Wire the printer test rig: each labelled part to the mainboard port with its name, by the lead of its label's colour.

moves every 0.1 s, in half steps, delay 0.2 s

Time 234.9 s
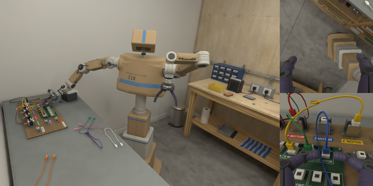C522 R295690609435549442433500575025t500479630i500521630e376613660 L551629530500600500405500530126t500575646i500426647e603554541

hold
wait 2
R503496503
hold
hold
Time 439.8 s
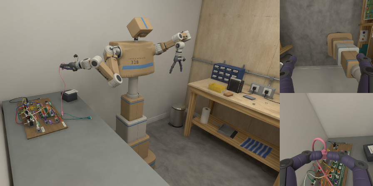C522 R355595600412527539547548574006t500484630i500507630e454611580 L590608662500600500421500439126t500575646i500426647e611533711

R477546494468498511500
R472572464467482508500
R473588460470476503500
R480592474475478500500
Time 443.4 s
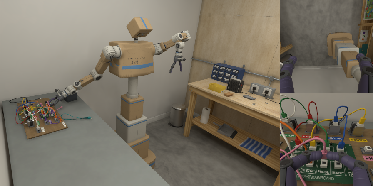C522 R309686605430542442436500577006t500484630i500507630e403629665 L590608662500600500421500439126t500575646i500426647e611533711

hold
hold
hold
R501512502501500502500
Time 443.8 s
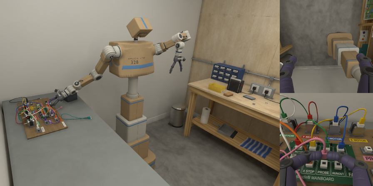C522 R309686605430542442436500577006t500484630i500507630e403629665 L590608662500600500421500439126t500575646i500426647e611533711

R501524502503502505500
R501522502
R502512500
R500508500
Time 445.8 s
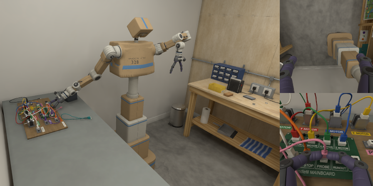C522 R309692605432550446437498577006t500485629i500507630e400628661 L591608663500600500421500439126t500575646i500426647e611533710

R497522497505500495500
hold
R496516499
hold
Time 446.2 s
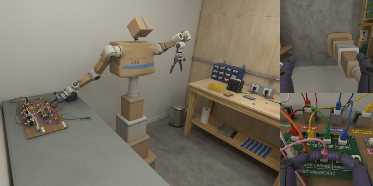C522 R309693605433552447437498577006t500485629i500508630e399628661 L591608663500600500421500439126t500575646i500426647e611533710

hold
R498508500t500511494i500484490
R498500500t500502499i500496499
Rt500498500i500501500
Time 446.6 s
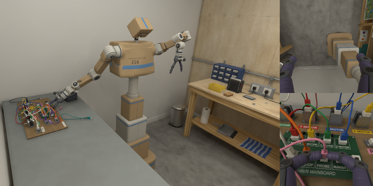C522 R309693605433553447437498577006t500485629i500508630e399628661 L591608662500600500421500439126t500575646i500426647e611533710

R500498500t500496500i500503500
R505496503t500492502i500511500
R510492509t500490501i500514500
R517484515t500494501i500511500
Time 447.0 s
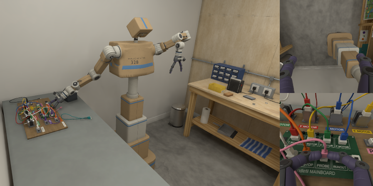C522 R309693605434553448437497577012t500482629i500510631e400628662 L590608662500600500421500439126t500575646i500426647e611533711

R520478517t500502500i500504500
R513482514
hold
hold
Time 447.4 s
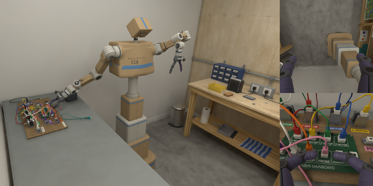C522 R312690608433553448437497578028t500476631i500521631e404628667 L590608662500600500421500439126t500575646i500426647e611533711

R500498500
hold
hold
R503490505
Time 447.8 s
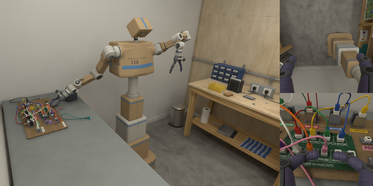C522 R313690608433553448437497577025t500479630i500521631e404628668 L590608662500600500421500439126t500575646i500426647e611533711

R506480508
R509466513
R513452515
R513440515e512480542
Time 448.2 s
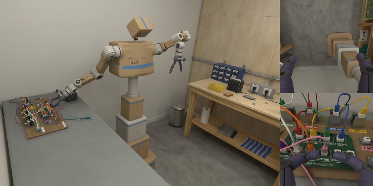C522 R314687609434553448437497577025t500479630i500521631e406627671 L590608662500600500421500439126t500575646i500426647e611533711

R509434513
R506434508
R505440505
R501454504
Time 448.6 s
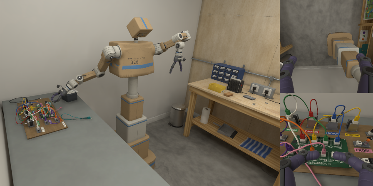C522 R316675612433553448437497578025t500479630i500521631e408623679 L590608662500600500421500439126t500575646i500426647e611533711

R501472504
R500486502
hold
hold
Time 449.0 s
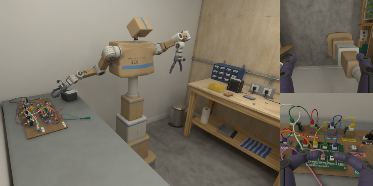C522 R316667612433553448437497578025t500479630i500521631e408621681 L590608662500600500421500439126t500575646i500426647e611533711

hold
B499500500
B492500500
B478500500
B463499499
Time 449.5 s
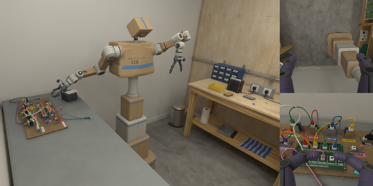C522 R316667612433553448437497577025t500479630i500521631e407621682 L590608662500600500421500439126t500575646i500426647e610533712

B450499499
B443499499
B440499499
B444498499
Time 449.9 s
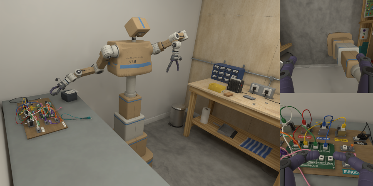C522 R306667626433553448437497578025t500479630i500521631e395620697 L580608675500600500420500439126t500575646i500426647e599533727

B452499499
B464499499
R505496495 B480500499
hold
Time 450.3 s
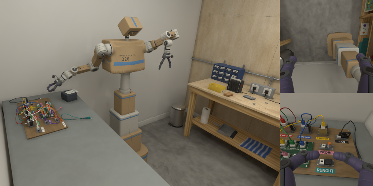C522 R291667644433553448437498578025t500479630i500521631e383621713 L565608693500600500420500440126t500575646i500426647e586533741

hold
hold
hold
hold
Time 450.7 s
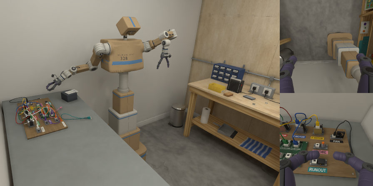C522 R290667646433553448437497578025t500479630i500521631e382621715 L564608694500600500420500440126t500575646i500426647e585533743

hold
hold
hold
hold
